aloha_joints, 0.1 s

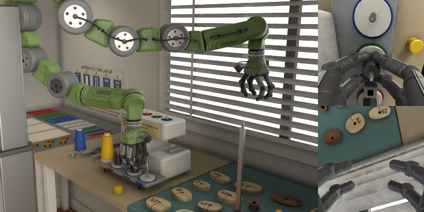R joints 32 63 18 21 143 119 38, 642 -526 333, 11 0 -99, 34 94 4, 54, tips 18 -35 135, 18 35 134, -18 34 134, -18 -35 135. L joints -64 10 36 43 146 107 -150, 291 -235 71, 0 -1 -100, -100 0 0, 0, tips 19 7 145, 18 -9 145, -18 -6 145, -18 8 145. Torso joints 836. Base. Camera -566 -1278 606, 67 71 -22, 73 -68 1
[-1.120, 0.170, 0.632, 0.750, 2.543, 1.872, -2.619, 0.00, 0.019, 0.007, 0.145, 0.018, -0.009, 0.145, -0.018, -0.006, 0.145, -0.018, 0.008, 0.145, 0.552, 1.099, 0.321, 0.360, 2.491, 2.083, 0.669, 0.43, 0.018, -0.035, 0.135, 0.018, 0.035, 0.134, -0.018, 0.034, 0.134, -0.018, -0.035, 0.135, 0.836, 0.000, 0.000, 0.000]

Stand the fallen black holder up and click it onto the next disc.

[-1.120, 0.164, 0.633, 0.755, 2.549, 1.867, -2.619, 0.00, 0.018, 0.013, 0.145, 0.018, -0.012, 0.144, -0.018, -0.011, 0.144, -0.018, 0.011, 0.145, 0.553, 1.104, 0.317, 0.358, 2.492, 2.082, 0.670, 0.43, 0.018, -0.035, 0.135, 0.018, 0.035, 0.135, -0.018, 0.034, 0.134, -0.018, -0.034, 0.135, 0.835, 0.000, 0.000, 0.000]
